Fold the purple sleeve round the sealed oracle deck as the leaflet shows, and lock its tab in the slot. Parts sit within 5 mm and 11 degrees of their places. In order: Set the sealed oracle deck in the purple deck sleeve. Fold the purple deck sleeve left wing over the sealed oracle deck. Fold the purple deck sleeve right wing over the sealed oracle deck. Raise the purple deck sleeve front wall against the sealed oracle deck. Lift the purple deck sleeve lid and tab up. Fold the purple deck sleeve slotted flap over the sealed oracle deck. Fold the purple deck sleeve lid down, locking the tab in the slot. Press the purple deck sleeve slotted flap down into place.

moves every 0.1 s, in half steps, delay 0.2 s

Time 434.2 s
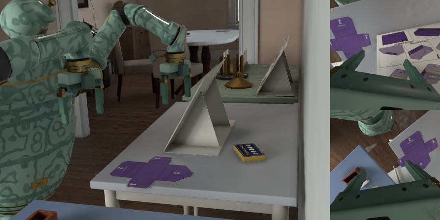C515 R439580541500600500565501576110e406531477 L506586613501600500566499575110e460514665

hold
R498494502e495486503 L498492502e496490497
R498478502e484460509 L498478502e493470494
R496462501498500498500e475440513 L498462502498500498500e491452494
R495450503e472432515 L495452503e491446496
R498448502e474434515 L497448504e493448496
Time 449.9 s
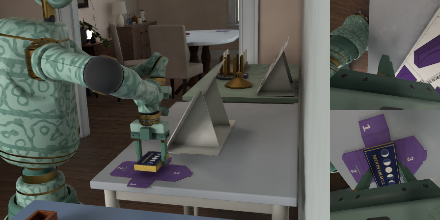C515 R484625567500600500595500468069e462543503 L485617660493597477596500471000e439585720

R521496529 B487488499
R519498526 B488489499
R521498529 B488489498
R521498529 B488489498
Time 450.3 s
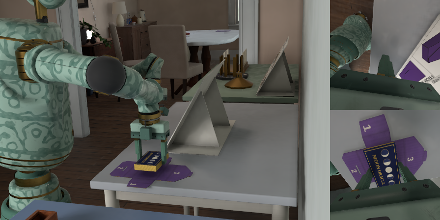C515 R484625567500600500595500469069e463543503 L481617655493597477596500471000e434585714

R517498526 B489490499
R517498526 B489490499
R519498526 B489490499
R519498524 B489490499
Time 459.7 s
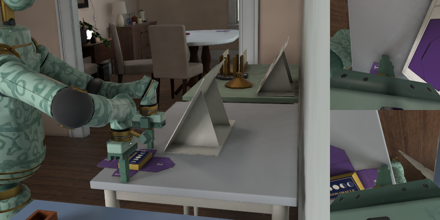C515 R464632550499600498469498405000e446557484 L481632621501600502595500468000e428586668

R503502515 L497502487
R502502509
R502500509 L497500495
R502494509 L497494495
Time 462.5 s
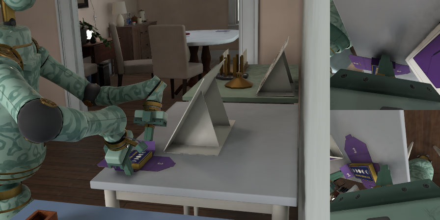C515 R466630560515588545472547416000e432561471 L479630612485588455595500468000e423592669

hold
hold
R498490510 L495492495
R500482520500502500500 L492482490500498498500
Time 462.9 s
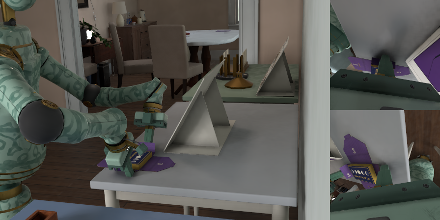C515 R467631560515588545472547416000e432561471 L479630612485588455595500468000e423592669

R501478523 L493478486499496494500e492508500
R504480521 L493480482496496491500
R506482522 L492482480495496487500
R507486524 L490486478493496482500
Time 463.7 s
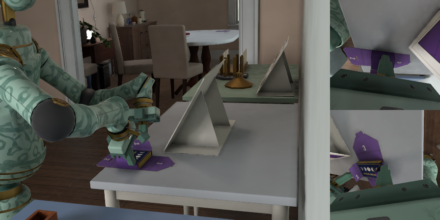C515 R468625568515588544472547416000e438562476 L476624605500587451595485472000e418597670

R510494529 L490496471
R503498513 L493500486
hold
hold
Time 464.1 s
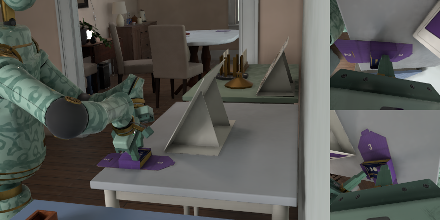C515 R471624575515588544472547416000e443563482 L473623598509585448594475475000e414601668

L500500500
hold
hold
R504496511495492503500
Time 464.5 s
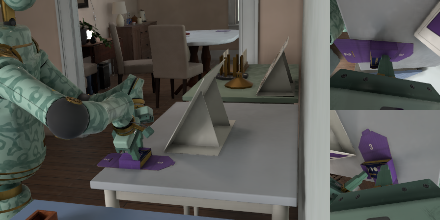C515 R471624576515588544472547416000e443563482 L473623598509585448594475475000e414601667

R508494520489484506516
R509494526484488509500
R507494526481494512537
R508496528478496516500
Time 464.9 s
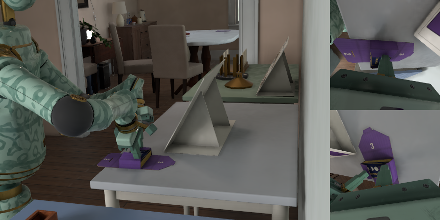C515 R472623578511590542476543413002e447562486 L473623598509585448594475475000e414601667

R508498530476498517528
R507500534475498521500
R508506532475498523530
R504510519477496522500
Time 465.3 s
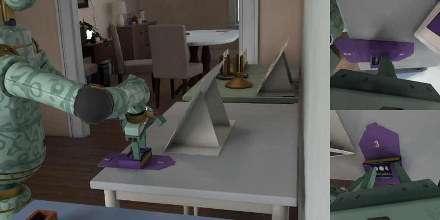C515 R474622584499597526475525406067e456559500 L473623598509585448594475475000e414601667

R501510506480496518497
R500510502485498511500
R500508500 L495496495502502498500
R498510500498500500496 L479492502514500501500
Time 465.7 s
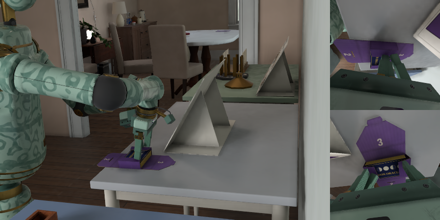C515 R475624588481598509475504403092e462556516 L474623598509585448594476476000e414601668

R498514500 L456486507524498503500
L429492510530498504500
R500512500 L408502509532500505500e502492521
L409516516534500505500e500492520
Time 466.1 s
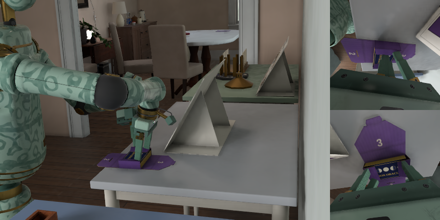C515 R475625588481598507476503403089e462556517 L470622600508589455595480476000e415599670

L412524519531498507500e504488519
R500510498498502502500 L423528519531498508500e512486513
L435530517531498510500e520482502
L456530513531496510500e526478491
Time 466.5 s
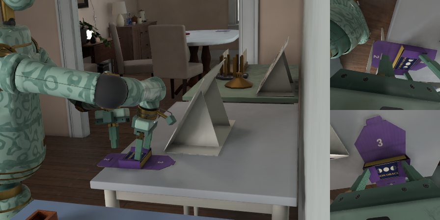C515 R475625588480598506476501403089e462556518 L452624602505596474596488474000e415597674

L473528511529496510500e528480483
L489522506517498506500e515490487
L498514502
L498508502
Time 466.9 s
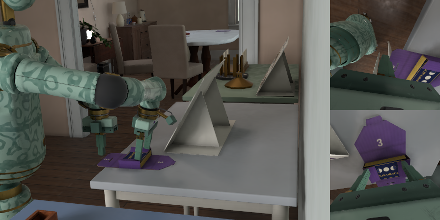C515 R475625589480598506476501403089e463556518 L440630605499600496597500476000e420594673

hold
hold
hold
L512498502500502500500
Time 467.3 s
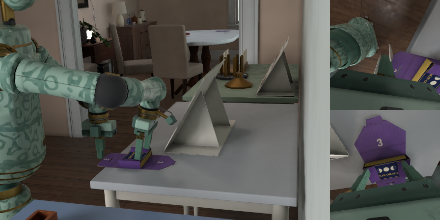C515 R475625589480598506476501403089e463556518 L439633606498600501597502476000e419594672

L522496503
L518498500500502500500
L511500498
R498512498
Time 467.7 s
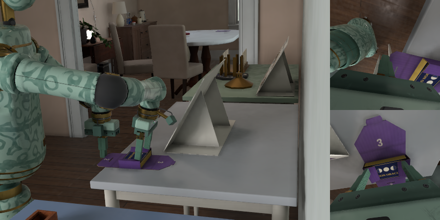C515 R475625589480598506476501403089e463556518 L441633606498600501597502475000e420593672

L506496499
L506492499499500496500
L509488498496500489500
L511484498495500483500
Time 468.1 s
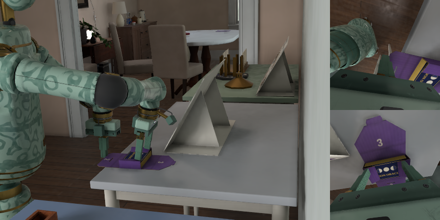C515 R475625588480598506476501403089e463556518 L442632606497600501597503475000e421593672

L513480497494498478500
L513480497493498476500
L515478495493500476500e487514503
L519480496e496506497
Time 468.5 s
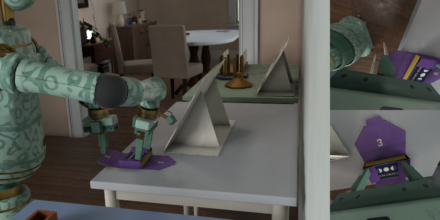C515 R475625588481598506476501403089e463556518 L443630606508600498596492475000e420593674

L515486497
L493492503502500509500
L472504508506500520500
L474526507505500517500
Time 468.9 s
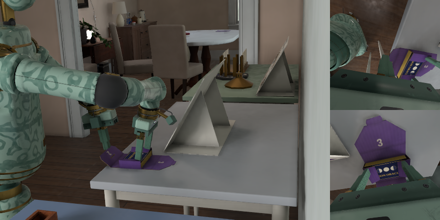C515 R475625588481598506476501403089e463556518 L445625605517598495595483475000e419594674

L487542501502498509500
L502528498499498496500
L511504498494500480500e471528502
L513490499492500472500e464528507
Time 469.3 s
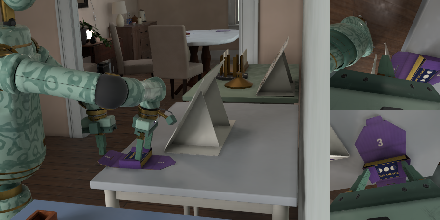C515 R475625588480598506476501403089e463556518 L441631606507600498597493475000e419594674

L513486497491500465500e465524509
L513484495491500463500e469518512
L517484495492500468500e475514511
L522488494494500478500
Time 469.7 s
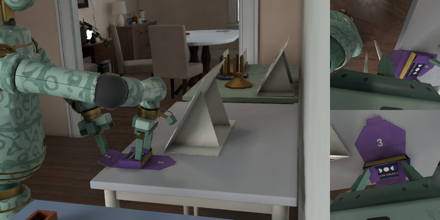C515 R475625588481598506476501403089e463556518 L443629605529595492592470476000e412600676

L528494494496500489500
L528498494
L528498494
L526488493
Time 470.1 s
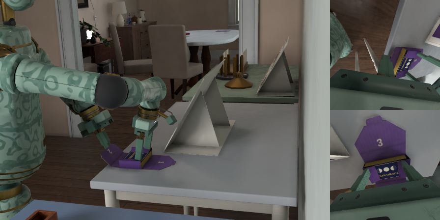C515 R475625588481598506476501403089e463556518 L447627604542590489587456477000e409601677

L524478493500500500518
L522478494
L522484494500500500525
L526492493
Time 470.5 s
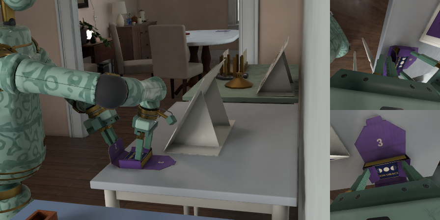C515 R475625588481598506476501403089e463556518 L454624603542590489587456477018e413599675

L530498492
L533502490502500502500
L532506492
L522512494
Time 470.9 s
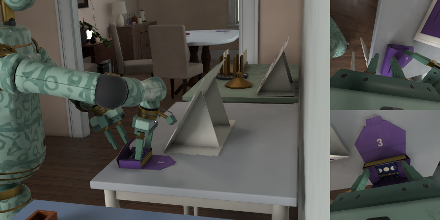C515 R475625588481598506476501403089e463556518 L460622601542590489587457477034e416597673

L511512498500500500495
L509506498
L513502497500498500496
L517500495
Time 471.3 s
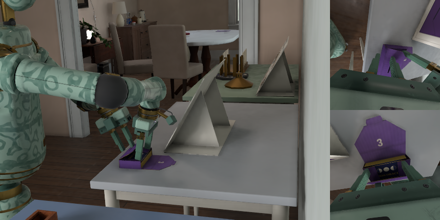C515 R475625588481598506476501403089e463556518 L464624600541591489587458477029e418596671

L515498497
L511498498
hold
hold
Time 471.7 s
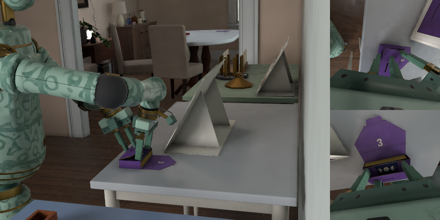C515 R475625588481598506476501403089e463556518 L467624599541591490588458477025e419596669

L502504500500500500495
R496510499 L500506500500502500491
R498500498 L500508500
R498488498 L500508500
R507480497
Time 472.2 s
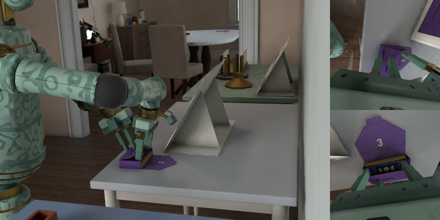C515 R475625588481598506475501403089e463556518 L466624599540591490588458477017e419596669

R515478495500504500460
R526484491502518498460
R539492490503534495460
R545498489504550491460 L500506500
